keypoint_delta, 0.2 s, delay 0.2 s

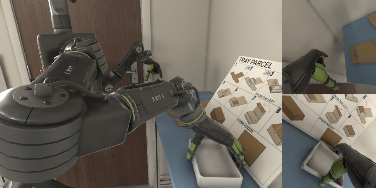R 182 324 405, 1 100 0, 100 -1 -8, 96, tips 15 -17 121, 21 107 124, 4 105 125, -13 100 122, -28 105 102. L 75 251 1119, 0 100 0, -87 0 -50, 72, tips 15 12 123, 15 -105 124, 6 -44 75, -10 -40 66, -21 -39 60. Base. Camera 354, -2 30 95, 100 5 0

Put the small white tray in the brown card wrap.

R499469500505500500496500501t501510503i500494502m500500500r500500500l500500500 L500500500495500499503500503t500500500i500500500m500500500r500500500l500500501 B500500500
